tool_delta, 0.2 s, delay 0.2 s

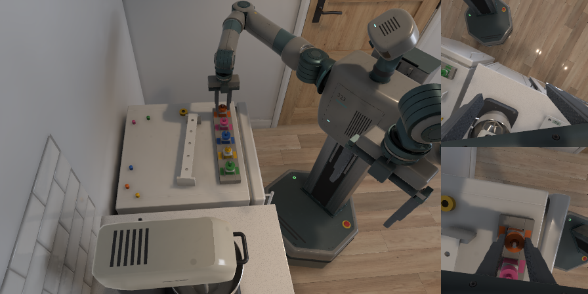R 43 1011 1003, 1 100 0, 99 -1 10, 38. L 323 589 324, 0 100 0, 64 0 -77, 128. Base. Camera 1940, 3 79 61, 100 -3 0

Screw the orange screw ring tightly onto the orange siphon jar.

R500500500500500466515 L500500500500500500500 B500500500
